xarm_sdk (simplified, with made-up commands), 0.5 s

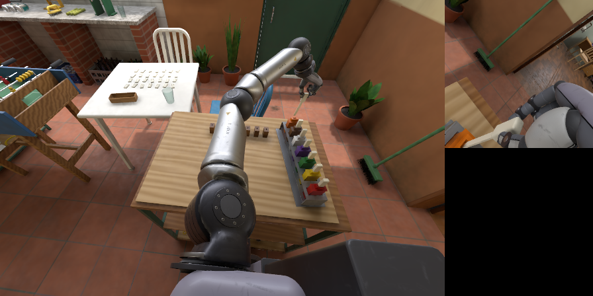R -230 -687 1020, 1 -2 -100, -100 -8 0, 6, tips 13 27 104, 14 52 105, 5 38 52, -9 36 47. Base. Head -85 52. Camera 55 -78 1420, 5 -61 -79, -100 -9 0
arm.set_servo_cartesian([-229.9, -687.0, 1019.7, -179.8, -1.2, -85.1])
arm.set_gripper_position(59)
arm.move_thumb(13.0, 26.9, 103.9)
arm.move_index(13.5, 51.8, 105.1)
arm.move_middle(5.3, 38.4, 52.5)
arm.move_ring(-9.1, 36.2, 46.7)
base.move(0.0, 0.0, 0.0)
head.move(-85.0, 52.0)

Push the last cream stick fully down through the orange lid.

arm.set_servo_cartesian([-226.4, -685.8, 1011.7, -183.6, -0.5, -86.8])
arm.set_gripper_position(0)
arm.move_thumb(14.8, 43.2, 97.9)
arm.move_index(15.5, 36.2, 99.0)
arm.move_middle(5.3, 38.0, 52.8)
arm.move_ring(-8.6, 35.8, 47.0)
